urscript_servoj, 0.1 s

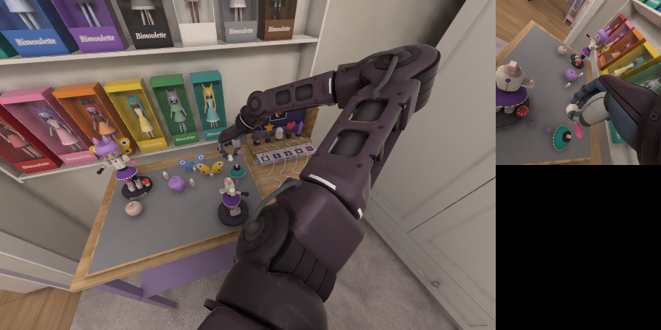R joints 42 126 -63 116 132 -34 -42, 298 -477 988, 1 -2 -100, 96 29 1, 10, tips 13 27 104, 20 50 105, 6 50 105, -8 36 47, -18 35 43. Torso joints 630. Base. Head -68 43. Camera 80 -110 1357, 28 -66 -70, -93 -38 -1
servoj([0.7330, 2.2042, -1.0996, 2.0204, 2.3103, -0.5907, -0.7248])
rq_move(222)
set_thumb([0.013, 0.027, 0.104])
set_index([0.020, 0.050, 0.105])
set_middle([0.006, 0.050, 0.105])
set_ring([-0.008, 0.036, 0.047])
set_little([-0.018, 0.035, 0.043])
set_torso([0.630])
set_base([0.000, 0.000, 0.0000])
set_head([-1.1836, 0.7558])

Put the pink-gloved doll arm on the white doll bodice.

servoj([0.8040, 2.2351, -1.0630, 2.1300, 2.3340, -0.6985, -0.7986])
rq_move(255)
set_thumb([0.014, 0.040, 0.100])
set_index([0.019, 0.044, 0.103])
set_middle([0.005, 0.045, 0.103])
set_ring([-0.008, 0.035, 0.047])
set_little([-0.018, 0.034, 0.043])
set_base([0.000, 0.000, 0.0001])
